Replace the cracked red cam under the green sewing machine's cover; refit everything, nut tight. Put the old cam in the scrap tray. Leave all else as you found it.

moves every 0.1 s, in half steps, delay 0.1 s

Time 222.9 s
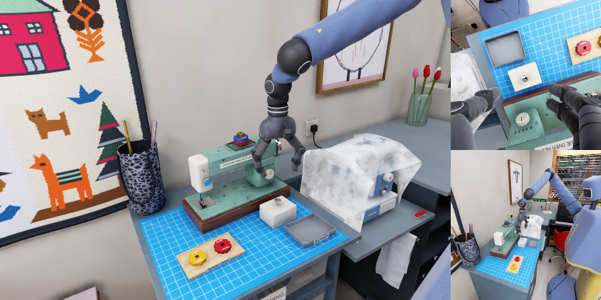C524 R535603446499600500400499492081t500444676i515547678m485547678e641475449

R480402518498548499500t500512500i500488500m500488500e502478476
R474408525498548499500t500512500i500488500m500488500e489480473
R462422536501546498500t500512500i500489500m500489500e471488476
R451438548501544498500t500512500i500495500m500495500e453498482
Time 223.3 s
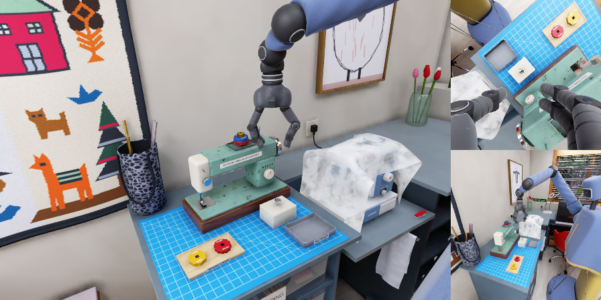C524 R531581451500600499404500529054t500457676i515533678m485533678e642469443

R440466557501544498500t500512500i500496500m500496500e437512495
R434490565501544498500t500501499i500497499m500497499e427524504
R435504566501544498500t500504498i500493498m500493498e426532509
R442510558503540500500t500501500i500499500m500499500e431536511
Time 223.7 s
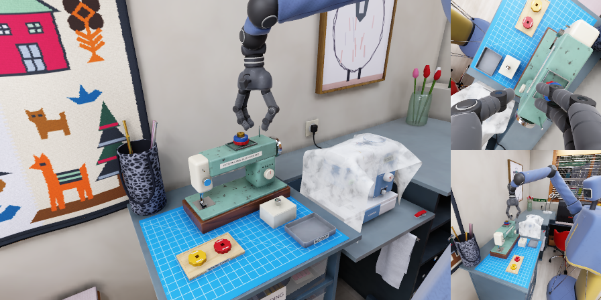C524 R519572464500600499420501560035t500469676i515526678m485526678e629471441

R459516541503530500500t500508499i500497499m500497499e451532512
R477518522502518501500t500511498i500494499m500494499e470524512
R491510508502510501500t500500501i500502501m500503501e487516510
R497502500t500498502i500504501m500504501
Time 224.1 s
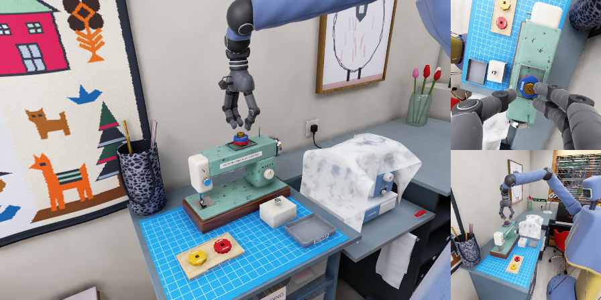C524 R509575474500600499436501577025t500475675i515522677m485522677e618477443

hold
hold
hold
hold
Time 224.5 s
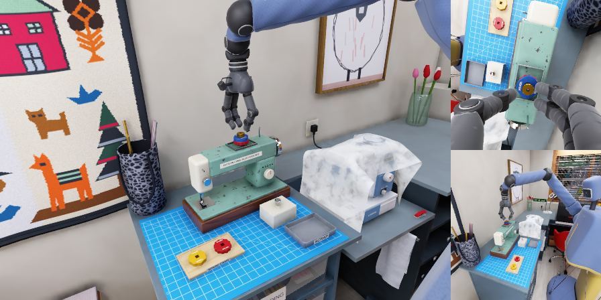C524 R509576474500600499438501578030t500473677i515526678m485526678e618477443

R497508497
R497518497
R497522497
R497520497
